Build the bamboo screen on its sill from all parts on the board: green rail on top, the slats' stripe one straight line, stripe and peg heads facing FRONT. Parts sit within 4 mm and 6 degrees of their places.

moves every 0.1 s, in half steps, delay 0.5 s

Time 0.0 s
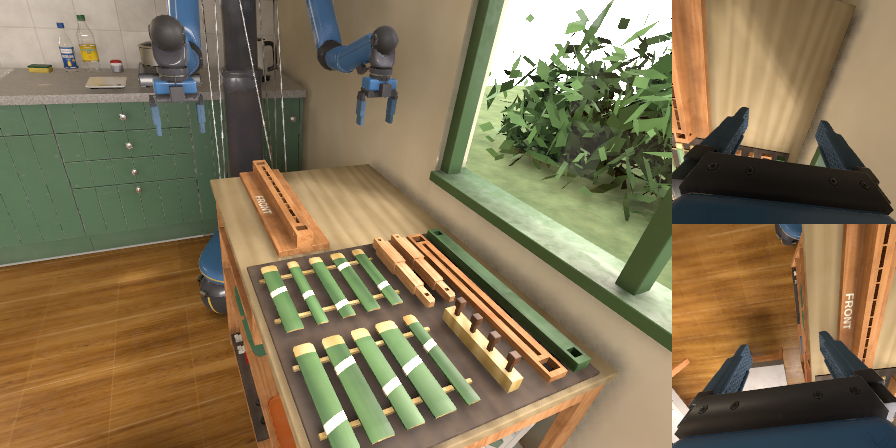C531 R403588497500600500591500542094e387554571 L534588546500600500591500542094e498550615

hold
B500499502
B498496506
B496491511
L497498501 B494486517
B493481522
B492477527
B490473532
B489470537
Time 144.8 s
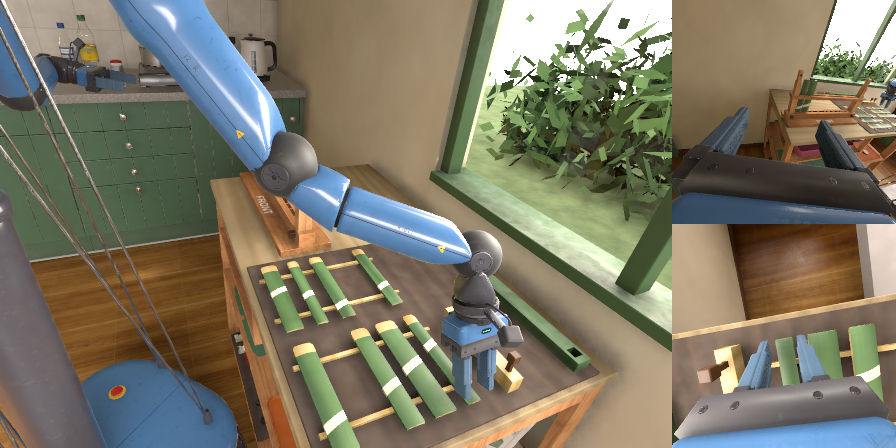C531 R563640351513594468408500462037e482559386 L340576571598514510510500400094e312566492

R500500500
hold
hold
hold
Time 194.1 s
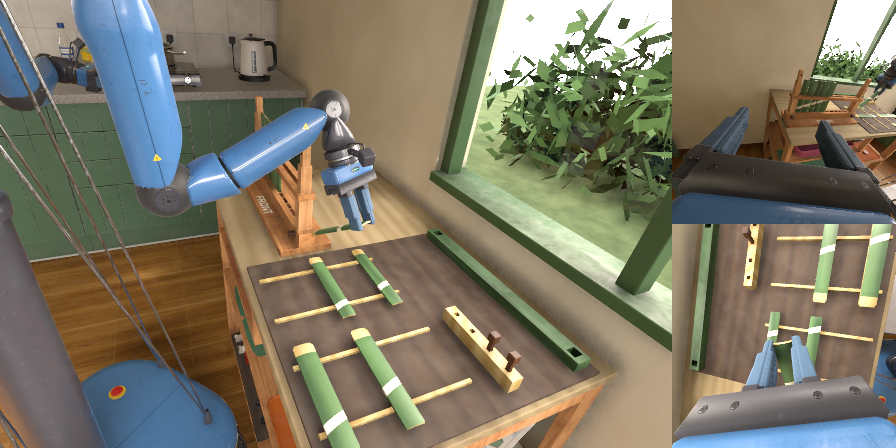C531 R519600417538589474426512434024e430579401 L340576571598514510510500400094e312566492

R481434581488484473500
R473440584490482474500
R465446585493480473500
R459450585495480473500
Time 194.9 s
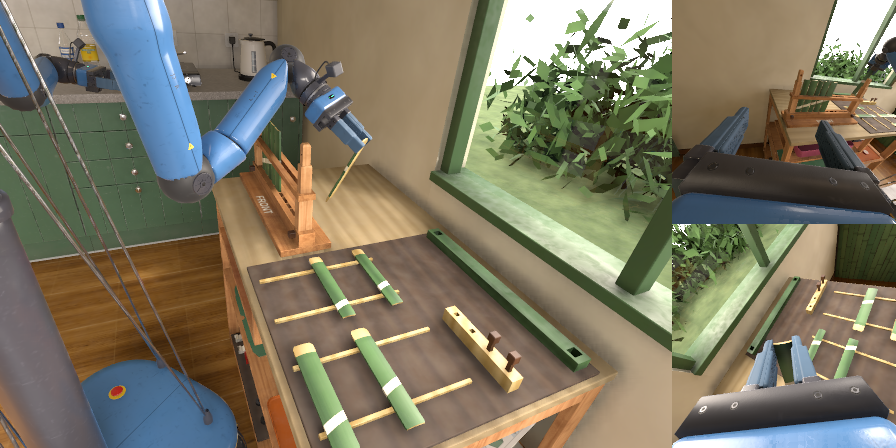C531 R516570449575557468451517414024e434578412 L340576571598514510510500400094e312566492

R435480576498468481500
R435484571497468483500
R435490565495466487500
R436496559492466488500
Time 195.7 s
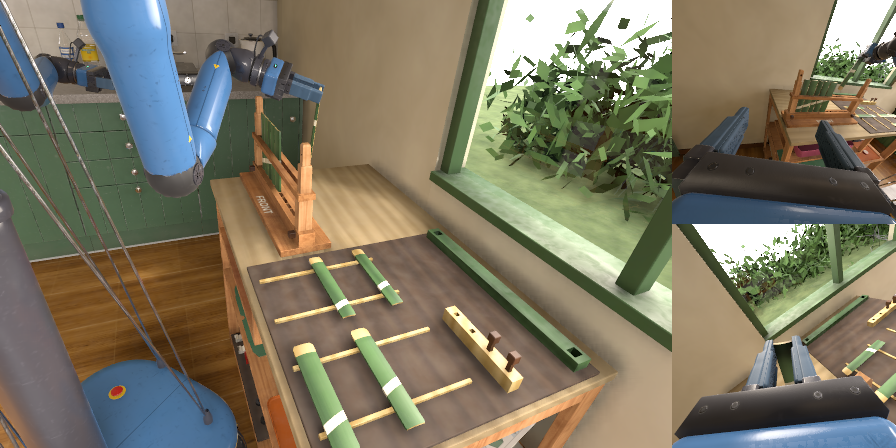C531 R491554486596526503497523403024e427578415 L340576571598514510510500400094e312566492

R469504519490482493500
R482502511495488498500
R493502506
R499500502498498499500
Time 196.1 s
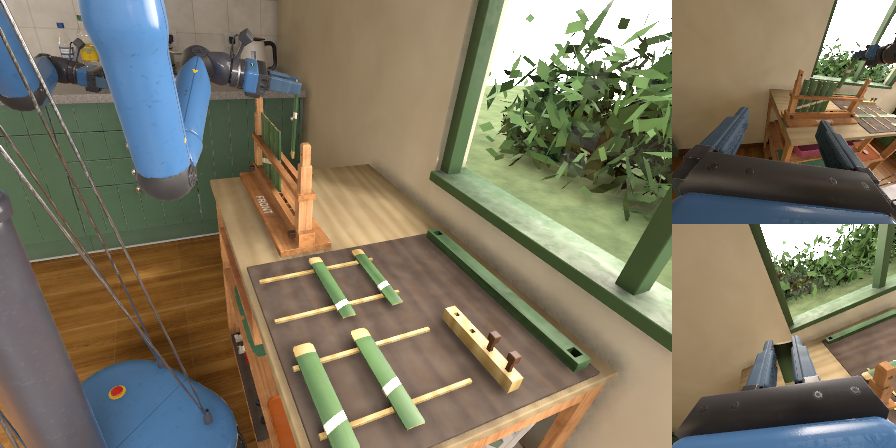C531 R477554498595519526524514404024e425578412 L340576571598514510510500400094e312566492

hold
hold
R500506500
R498512499
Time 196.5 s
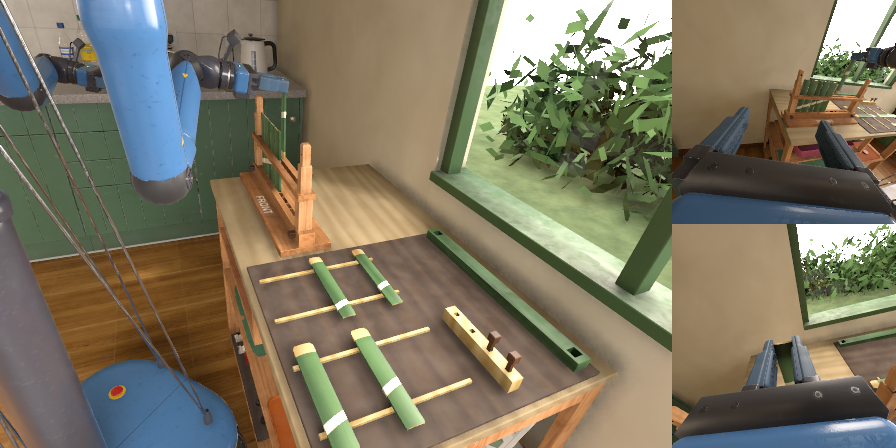C531 R470555504591517539538505408024e424579409 L340576571598514510510500400094e312566492

R498518499
R500524500
R500536500
R499548502
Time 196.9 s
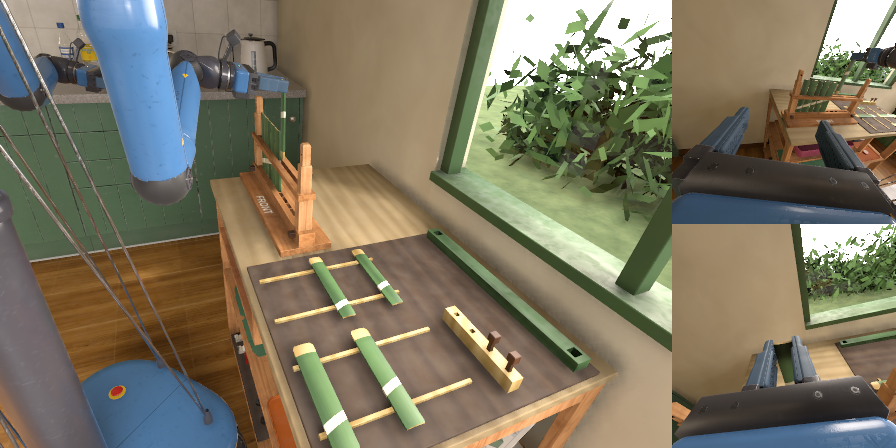C531 R470555504590517539539504408024e424579409 L340576571598514510510500400094e312566492

R498560504
R500568504
R501568503
R499562502
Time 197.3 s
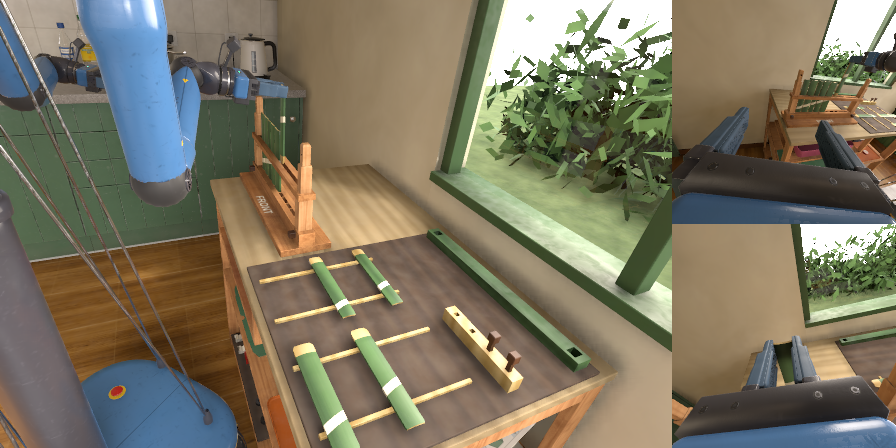C531 R469559504590517539539504408024e425579407 L340576571598514510510500400094e312566492

R500548500
R500534500
R499528502
R499524502
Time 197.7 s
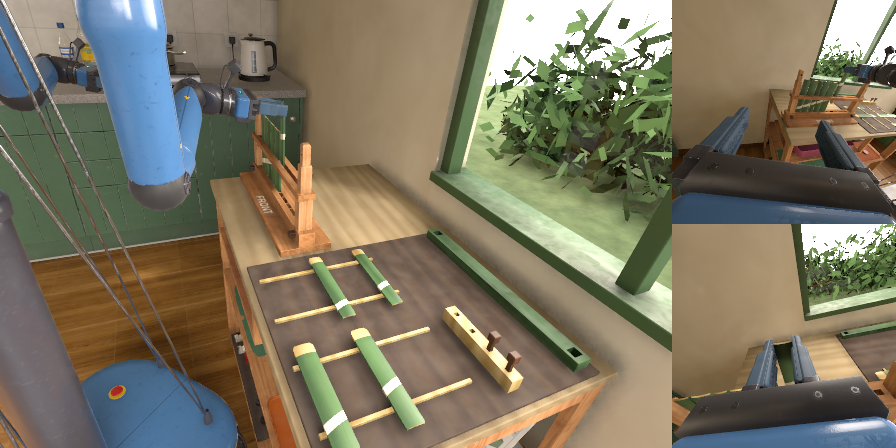C531 R469572505590517539539504408024e425579404 L340576571598514510510500400094e312566492

R500524500
R500524500
R500518500498500499500
R500512500
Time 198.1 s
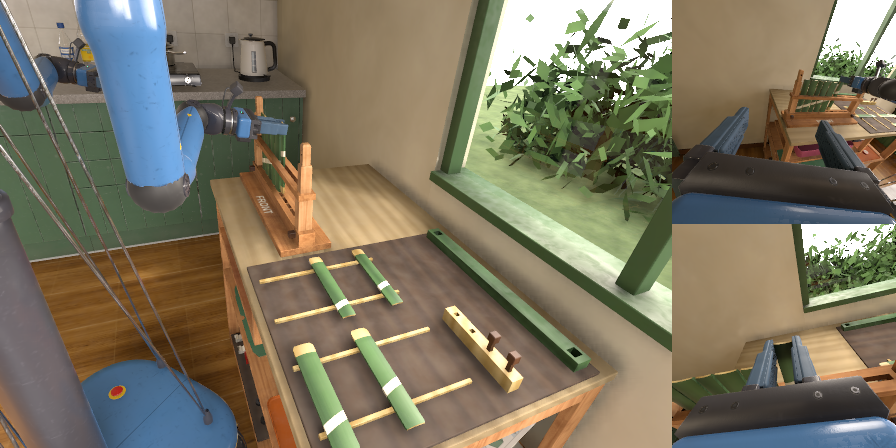C531 R469583505590517539539504408024e425579403 L340576571598514510510500400094e312566492

R501506498
hold
hold
R501500498498500499510
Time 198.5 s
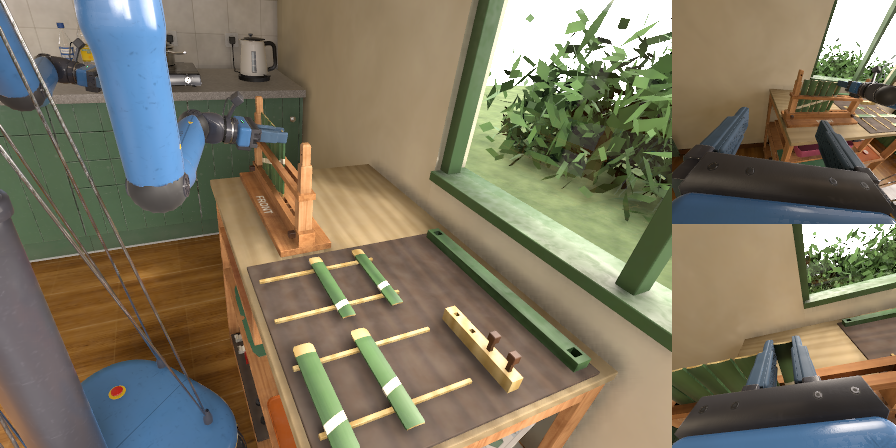C531 R469589505590517539539505408024e425579403 L340576571598514510510500400094e312566492

R501500498498500499504
hold
hold
hold
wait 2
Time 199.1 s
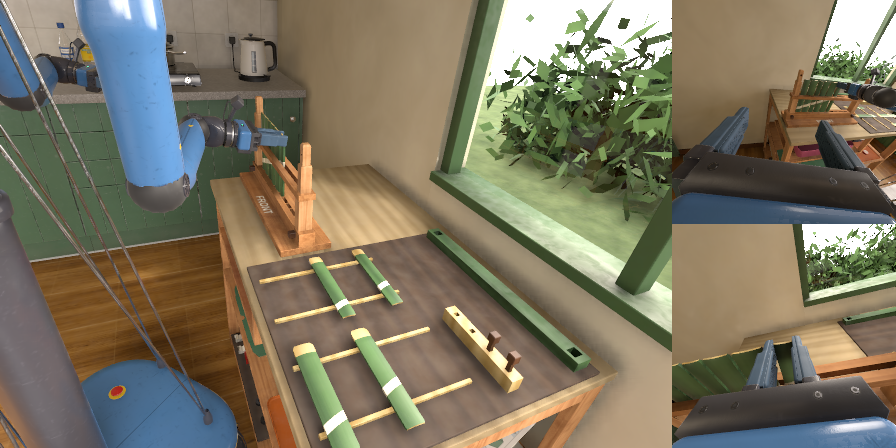C531 R469590505590517540539505408024e425579403 L340576571598514510510500400094e312566492

hold
hold
R495498498
R489498495
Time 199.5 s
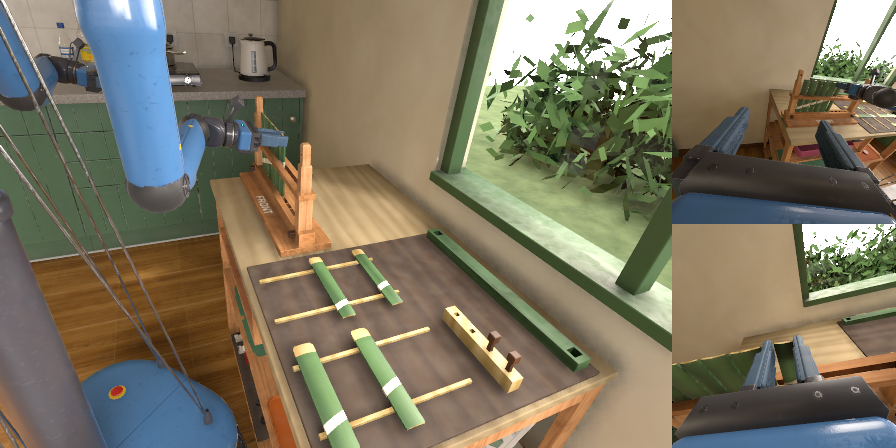C531 R469591505590517539539504408028e425579403 L340576571598514510510500400094e312566492

R482498487501502503500
R479498475501504507500
R481504460498508514500
R487508446497512521500
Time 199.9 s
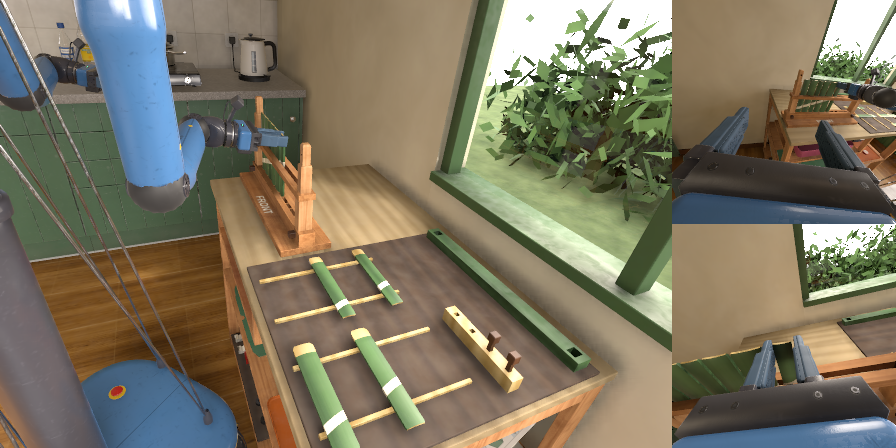C531 R469590505590517539539504408028e425579403 L340576571598514510510500400094e312566492

R495512434496516527500
R501516426495518531500
R507518422495520531500
R512518422493522530500
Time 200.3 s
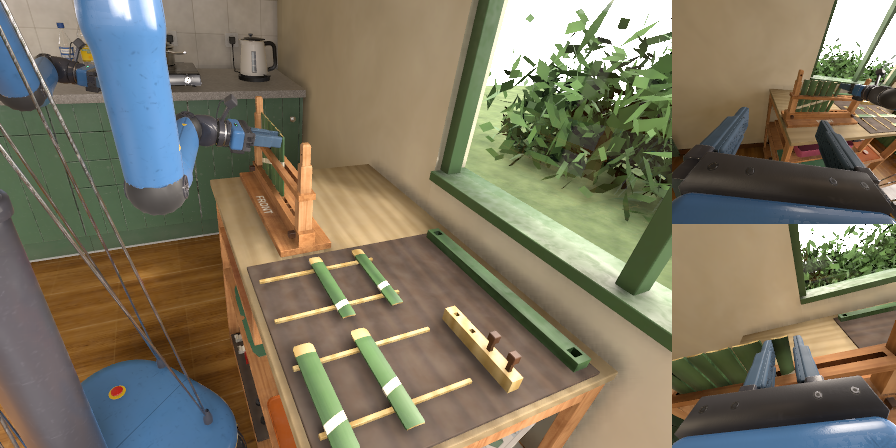C531 R465590501590520538537506407028e425579401 L340576571598514510510500400094e312566492

R516516422491522529500
R519516419492522527500
R523516420493524525500
R528514420491526524500
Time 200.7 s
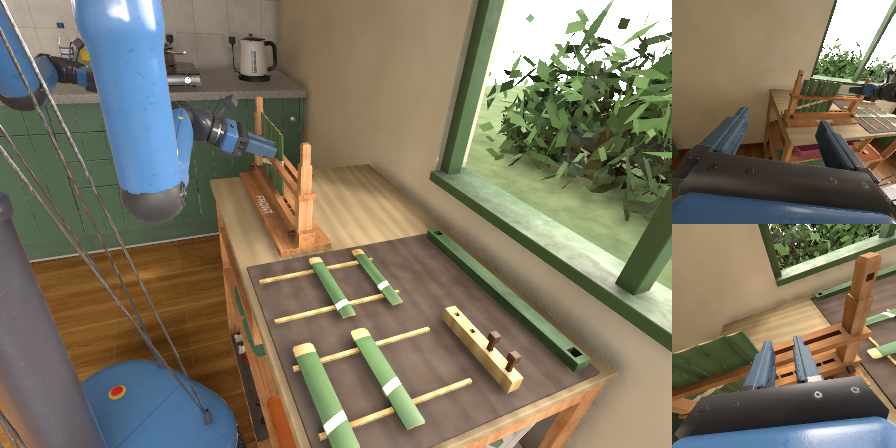C531 R464593486588540526524509403028e426579394 L340576571599514510510500400094e312566492

R529514421491528524500
R533514423492530523500
R535516424493530521500
R536516426495530520500
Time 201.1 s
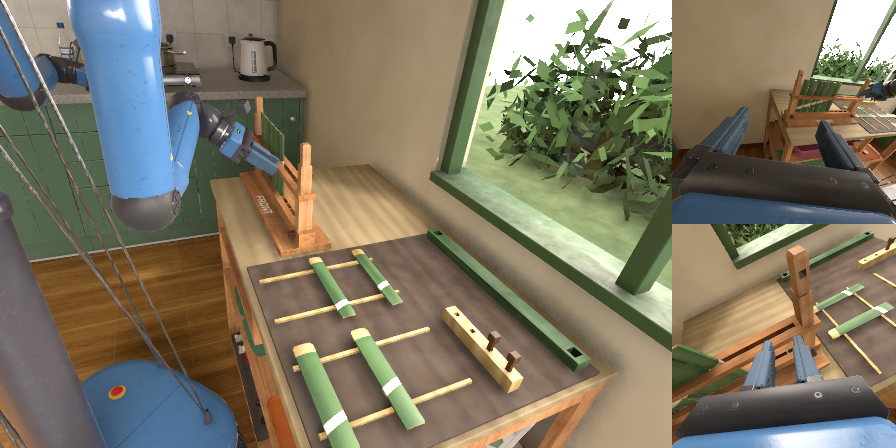C531 R468597468580560509506507400028e427578386 L340576571599514510510500400094e312566492

R538516427496532518500
R540518426496532518500
R544520428496532518500
R547522427499532517517
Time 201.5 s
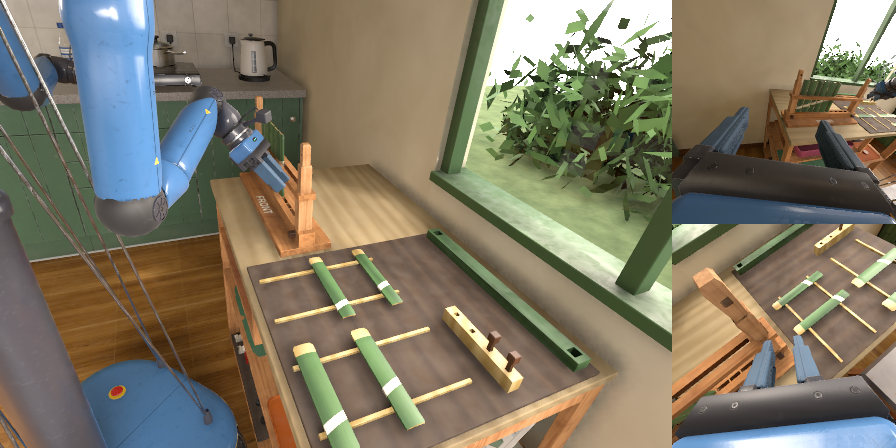C531 R475601451567574489483500401028e423578381 L340576571599514510510500400094e312566492

R549526426501532516500
R552526425501530516500
R555528422501530516500
R558530421504528515500
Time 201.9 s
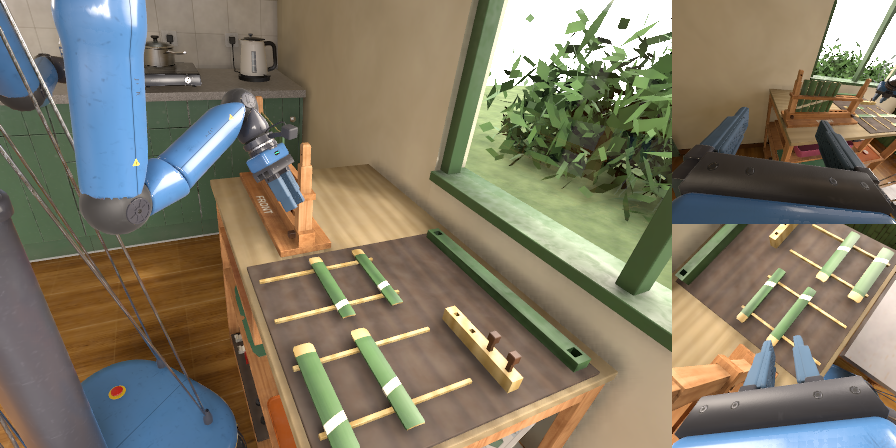C531 R483605434550582473461493408028e417577382 L340576571599514510510500400094e312566492

R559530419508526512500
R557528418508524510500
R555528417508522510500
R555528417509520509500
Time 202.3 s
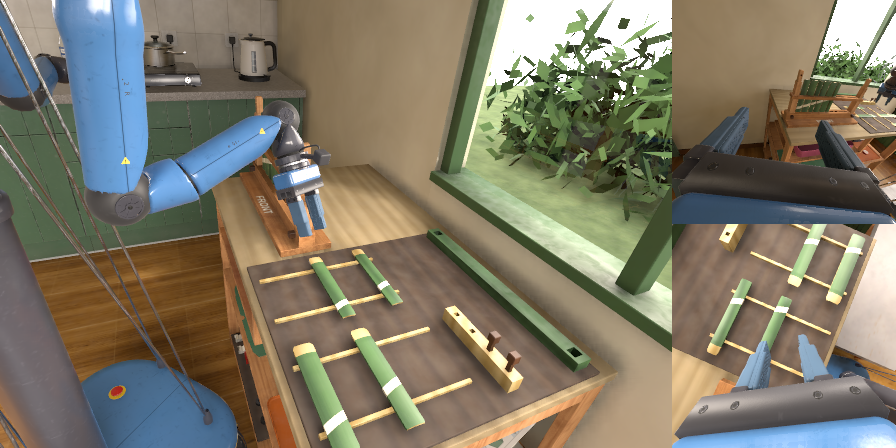C531 R494611417531588464441488420045e415578389 L340576571599514510510500400094e312566492

R554528415510518507500
R552526414511516505500
R551526413512514503500
R547526412512514503500
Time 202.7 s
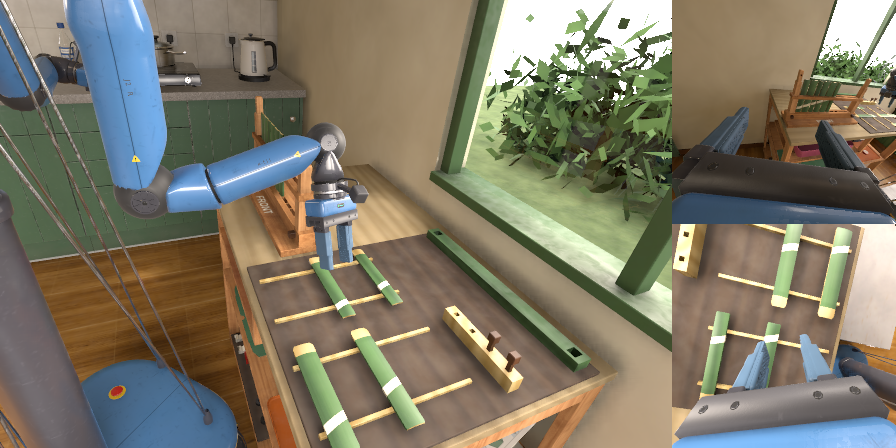C531 R507617399514593465428485432045e422579397 L340576571598514510510500400094e312566492

R546526409513514501500
R546526409515514500500
R543526410516516499500
R541526411516516499500
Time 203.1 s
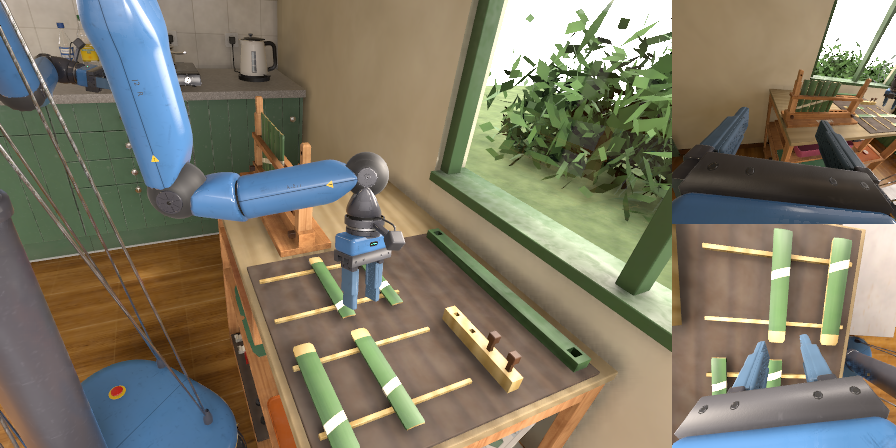C531 R518624380504596473420487441045e435579399 L340576571599514510510500400094e312566492

R537524418518514499500
R531522428517514497500
R521516448512512497500
R512508468507508499500
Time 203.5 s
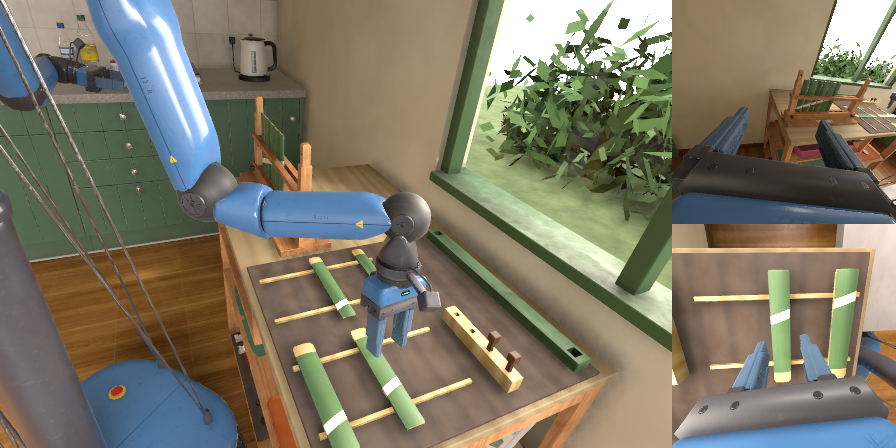C531 R528630360500599484414492450045e449576393 L340576571599514510510500400094e312566492

R507502485503504499500
hold
hold
hold
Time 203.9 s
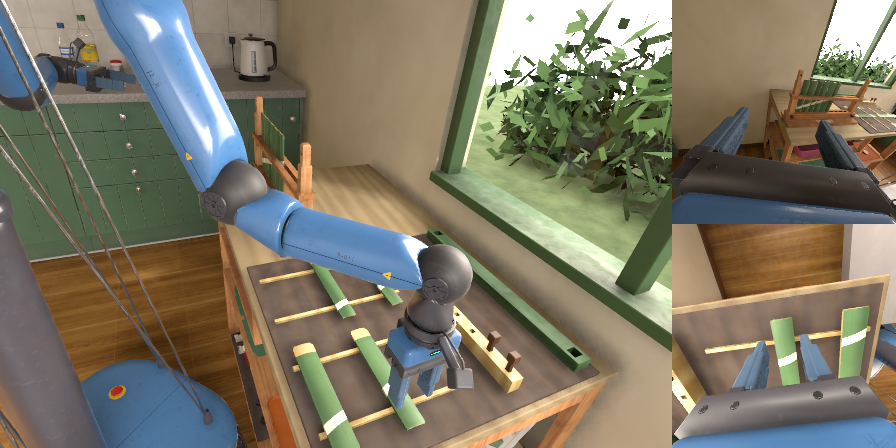C531 R535636343500600498409499459045e463569381 L340576571599514510510500400094e312566492

R500514500
R500526500
R500534500
R500538500
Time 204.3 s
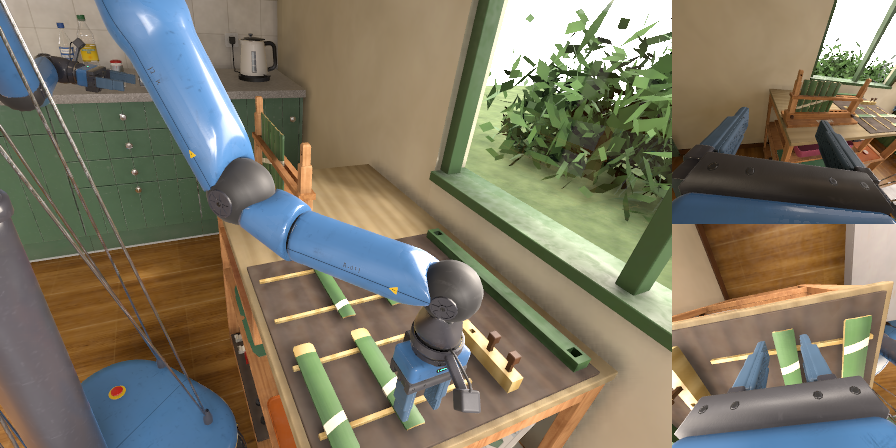C531 R536636340500600500408500462045e466567377 L340576571598514510510500400094e312566492

R499532502
R500518500
R500508500
hold
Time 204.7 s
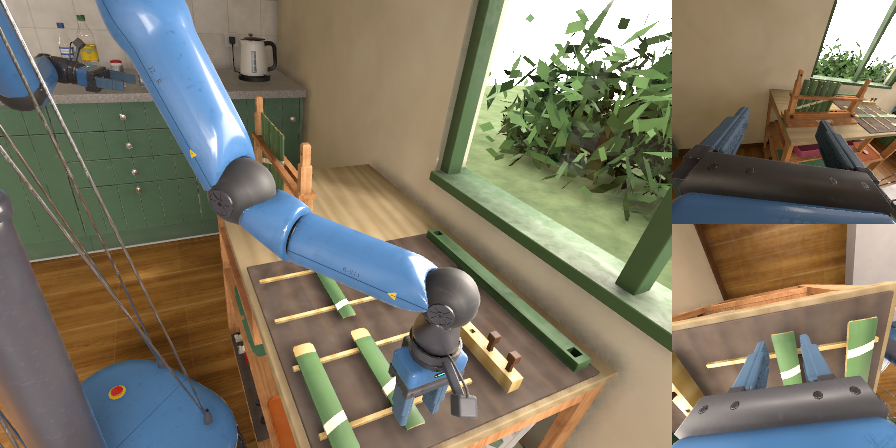C531 R536640340500600500408500462045e467567377 L340576571598514510510500400094e312566492

hold
R500498500500500500460
R500498500500500500460
R500500500500500500460
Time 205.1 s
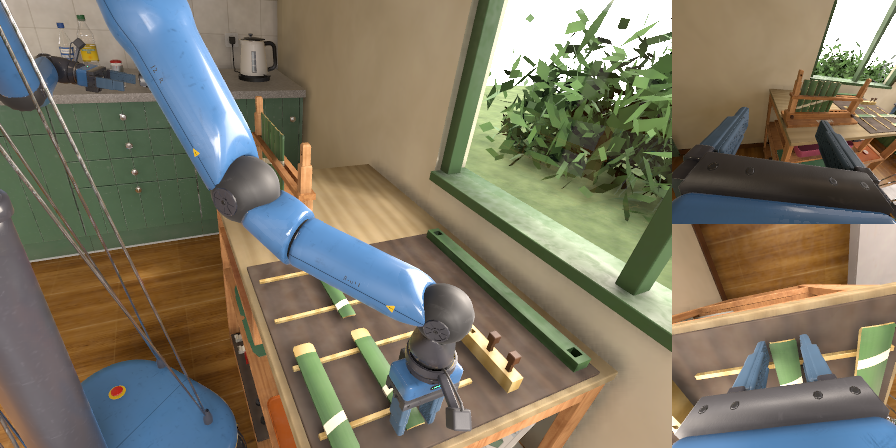C531 R536646340500600500408500462045e468566376 L340576571598514510510500400094e312566492

hold
R500500500500500500490
R500500500500500500490
R500500500500500500490
hold
